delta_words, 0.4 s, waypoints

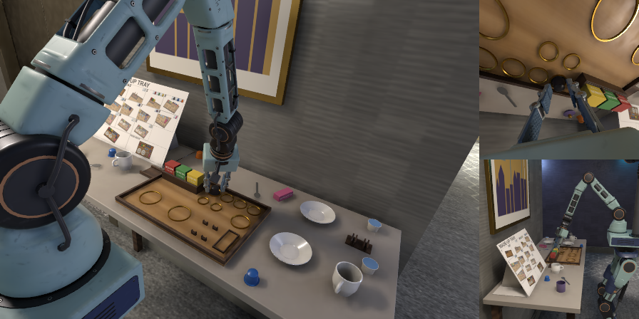R -29 480 720, -7 91 42, -99 0 -17, 37. Base. Camera 521, 5 46 89, 99 -10 0

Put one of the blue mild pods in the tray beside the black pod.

R left 5 up 49 away 2 tipaway 0
